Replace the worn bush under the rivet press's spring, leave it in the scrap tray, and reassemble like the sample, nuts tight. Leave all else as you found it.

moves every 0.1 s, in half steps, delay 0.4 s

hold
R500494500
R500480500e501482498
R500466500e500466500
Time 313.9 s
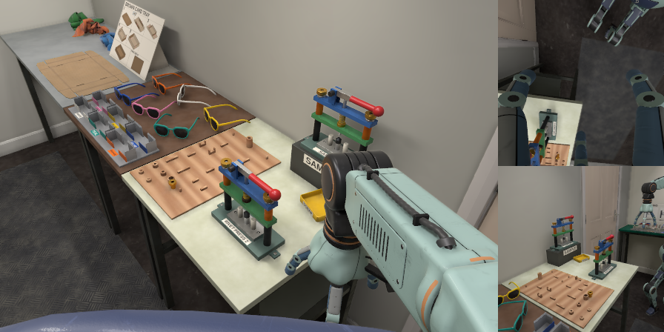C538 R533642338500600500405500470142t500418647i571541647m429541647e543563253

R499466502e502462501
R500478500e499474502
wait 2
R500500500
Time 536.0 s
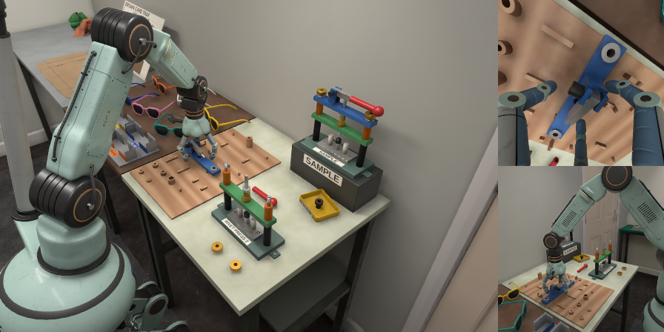C538 R458697515500600501578499562083t500451646i543525647m457524647e432576456

hold
R500500500
Rt500512500i494497500m505497500
Rt500521501
Rt500521500
Rt500516500i498499500
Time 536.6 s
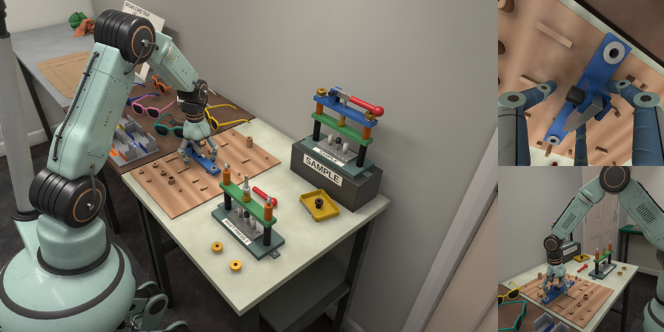C538 R458699515500600501578499562083t500451646i543525647m457524647e432577457

hold
Rt500505499
Rt500506498i500499500
Rt500507497i500498500m501499500
Rt500508497m502498500
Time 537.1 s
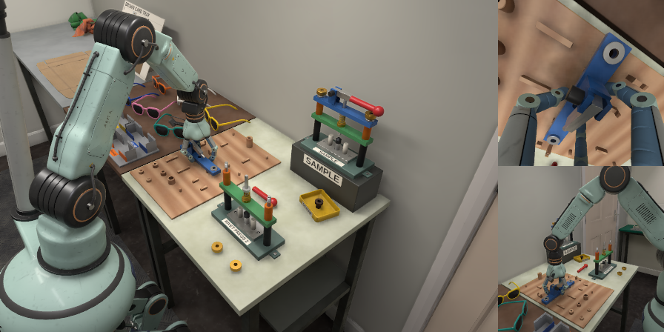C538 R458699515500600501578499562060t500473647i538522647m462522647e432577457

Rt500508497i500497500m502497500
Rt500508497i500496500m502496500
Ri500495500m502494500
hold
Rt500509500i492495500m508494500
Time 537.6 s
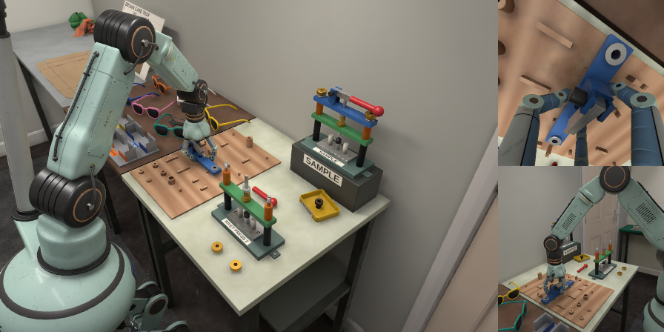C538 R458699515500600501578499562058t500477647i538523647m463523647e432577457

Rt500519497i488493501m508494503
Rt500519496
Ri491491500
Rt500515494i492489499m507490500
Ri493488499
hold
Rm506490500
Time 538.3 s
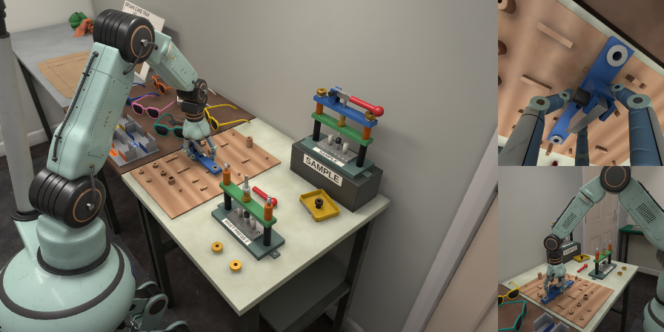C538 R458699515501600501578499562055t500481649i536525649m463525650e432576457

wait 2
R500502500
R500498500
R500492500
R500486500
R500484500
